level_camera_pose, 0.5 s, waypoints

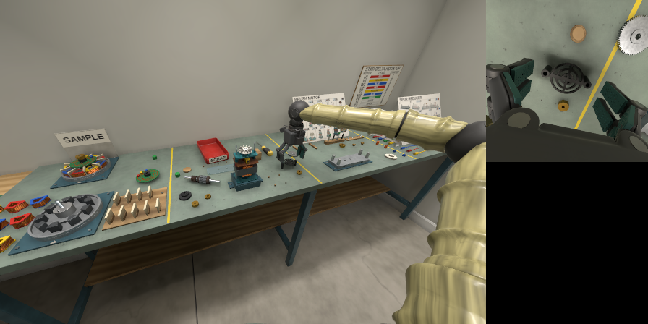R 236 423 691, 0 100 1, 95 0 32, 104. Base. Head -15 33. Camera 478, 0 54 84, 100 0 0
R559606423500600501595500532104 B500500500 E500500

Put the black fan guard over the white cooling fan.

R559615423500600501595500532104 E499500
